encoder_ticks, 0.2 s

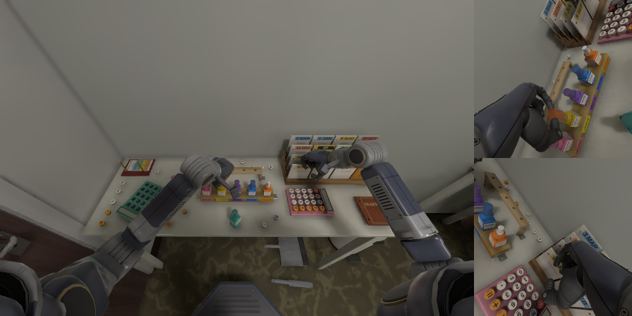R joints 67 51 -72 95 57 -71 -10, 520 -281 152, 0 0 -100, 91 42 0, 15, tips 18 25 107, 17 67 108, 7 44 74, -10 41 66, -21 39 60. L joints 28 35 -64 106 16 -84 9, 484 56 148, 11 18 -98, -83 56 1, 7, tips 18 -31 107, 19 -61 108, 7 -45 63, -10 -43 56, -22 -42 51. Torso joints 634. Base. Head 0 48. Camera 112 -1 693, 67 0 -74, 0 -100 0
2814,2631,1229,3126,2697,1245,1933,15,18,25,107,17,67,108,7,44,74,-10,41,66,-21,39,60,2363,2442,1315,3255,2229,1091,2146,7,18,-31,107,19,-61,108,7,-45,63,-10,-43,56,-22,-42,51,634,0,0,2048,2048,2594

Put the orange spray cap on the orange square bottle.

2814,2631,1229,3127,2697,1245,1933,15,18,26,107,17,67,108,7,44,74,-10,41,66,-21,39,59,2255,2485,1333,3195,2241,1118,2176,0,18,-38,103,20,-50,102,7,-44,63,-11,-42,56,-21,-41,51,634,0,0,2048,2047,2594
